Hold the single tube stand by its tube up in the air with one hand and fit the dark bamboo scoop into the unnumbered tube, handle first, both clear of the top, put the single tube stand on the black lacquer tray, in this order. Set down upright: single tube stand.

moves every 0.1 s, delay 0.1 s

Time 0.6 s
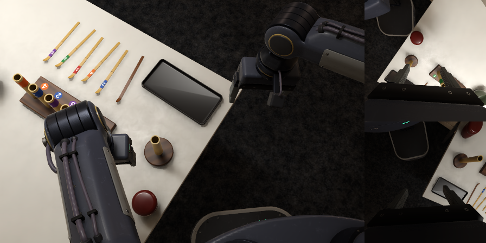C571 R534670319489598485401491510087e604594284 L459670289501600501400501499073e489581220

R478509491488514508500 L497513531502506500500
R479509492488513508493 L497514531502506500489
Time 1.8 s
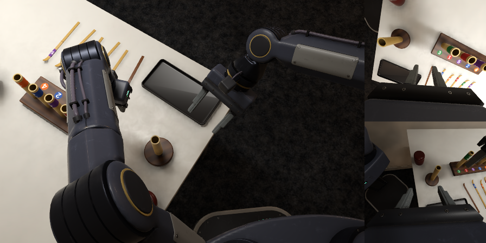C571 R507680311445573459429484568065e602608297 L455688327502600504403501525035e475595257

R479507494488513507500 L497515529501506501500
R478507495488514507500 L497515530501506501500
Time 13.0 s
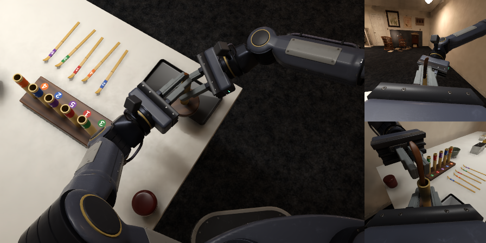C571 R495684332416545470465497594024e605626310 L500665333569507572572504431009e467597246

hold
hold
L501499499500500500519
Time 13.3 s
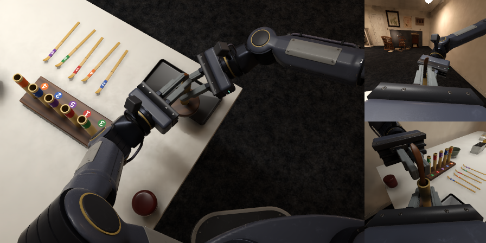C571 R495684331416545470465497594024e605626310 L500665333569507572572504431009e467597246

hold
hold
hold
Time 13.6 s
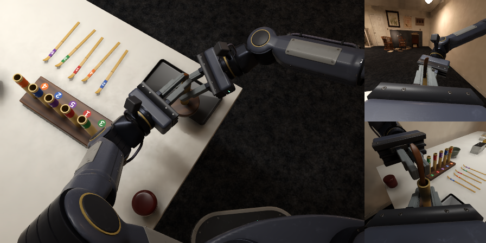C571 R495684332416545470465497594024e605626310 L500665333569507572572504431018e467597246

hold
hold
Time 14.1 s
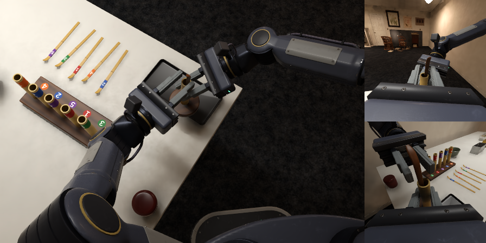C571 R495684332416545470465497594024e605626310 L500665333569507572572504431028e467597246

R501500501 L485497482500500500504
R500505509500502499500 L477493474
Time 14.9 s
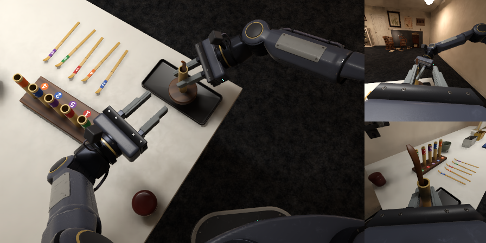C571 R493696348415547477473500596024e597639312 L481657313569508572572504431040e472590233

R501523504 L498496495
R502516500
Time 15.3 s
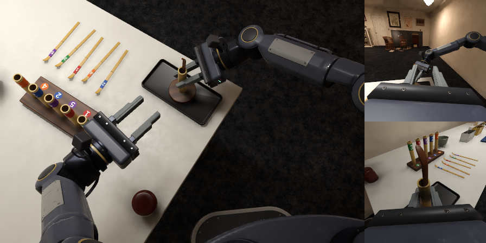C571 R493704349415547477474500597024e596645313 L481656312569508572572504431040e472590233

hold
hold
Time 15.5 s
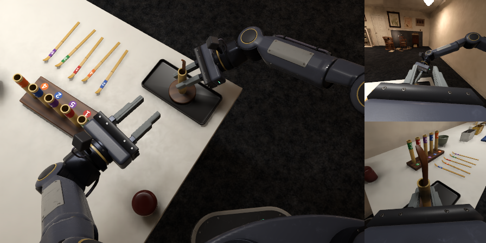C571 R493704349415547477474500597024e596645313 L481656312569508572572504431040e472590233

hold
R501500499500500500526 L501499499
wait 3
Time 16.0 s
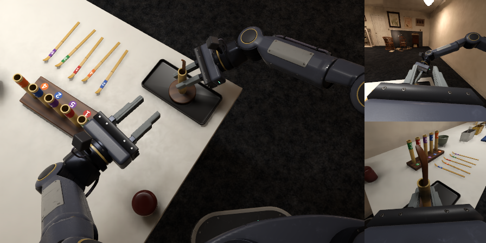C571 R493704349415547477474500597024e595645313 L481656312569508572572504431040e472590233

hold
hold
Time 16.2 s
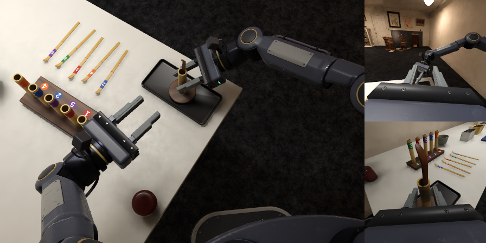C571 R493704349415547477474500597050e595645313 L480656312569508572572504431040e472590233

R503498499
R511492501
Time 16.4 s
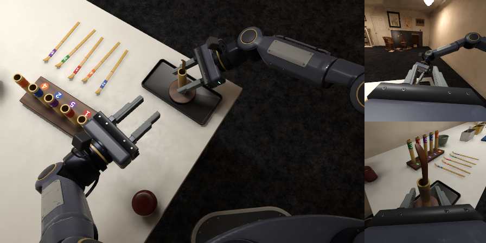C571 R493704349415547477474500597050e596645313 L480656312569508572572504431040e472590233

R521485504
R532478507
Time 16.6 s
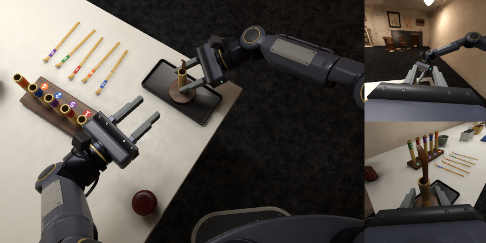C571 R498700350415547477474500597050e599642314 L480656312569508572572504431040e472590233

R540475509
R543472511
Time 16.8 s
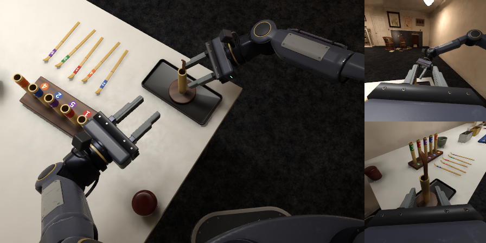C571 R505696352415547478475500597050e605637314 L481656312569507572572504431040e472590233

R541474509
R537476509
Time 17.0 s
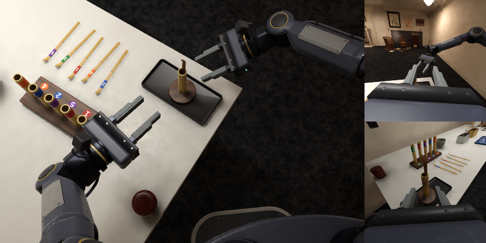C571 R513691354415547478475500597050e611633313 L481656312569507572572504431040e472590233

R528482506
R516489503
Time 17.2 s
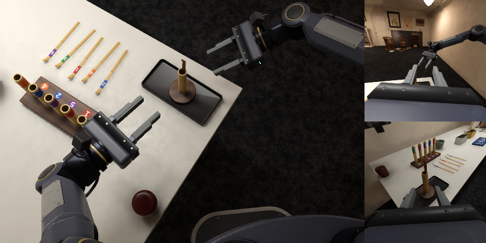C571 R519687356415547478475500597050e615630312 L481656312569508572572504431040e472590233

hold
R501499499
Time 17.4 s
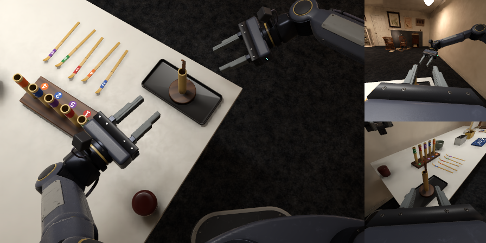C571 R520686356415547477474500597050e616630312 L480656312569508572572504431040e472590233

hold
hold
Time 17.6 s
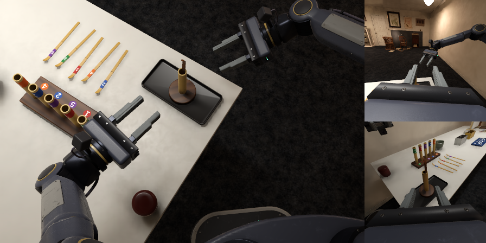C571 R520686356415547477474500597050e616630312 L480656312569508572572504431040e472590233

hold
hold
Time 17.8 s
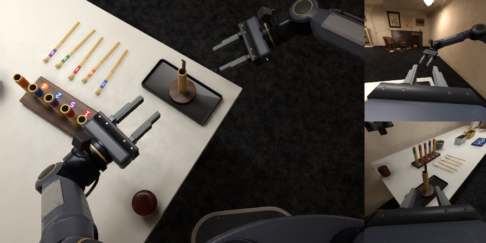C571 R520686356415547477474500597050e616630312 L481656312569508572572504431040e472590233

hold
hold
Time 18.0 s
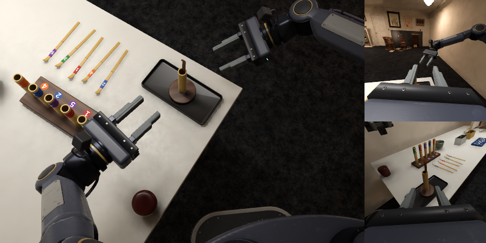C571 R520686356415547477474500597050e616630312 L481656312569508572572504431040e472590233

hold
hold
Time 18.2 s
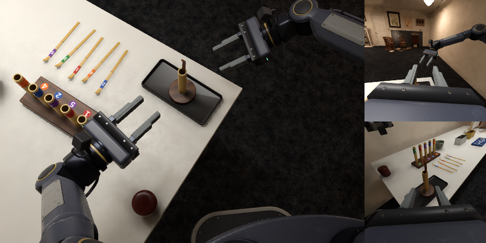C571 R520686356415547477474500597050e616630312 L481656312569508572572504431040e472590233

done
